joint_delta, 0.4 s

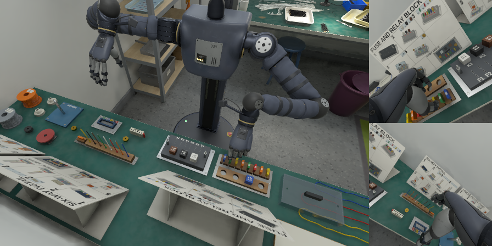R joints 112 72 -74 124 -93 93 -129, 439 -288 326, 0 0 -100, 100 0 0, 96, tips 15 -12 123, 21 106 124, 4 106 125, -13 107 122, -28 104 102. L joints 42 57 -42 131 42 -89 55, 473 229 99, 0 0 -100, -100 1 0, 25, tips 15 -19 125, 15 -75 125, 6 -43 74, -10 -40 66, -22 -39 59. Torso joints 632. Base. Camera 905 204 796, -57 -24 -79, -37 93 -2

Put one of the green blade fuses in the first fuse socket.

R500500500500500500500500 L445511483487449558504499t500500500i500500500m500500500r500499500l501500499 B500500500
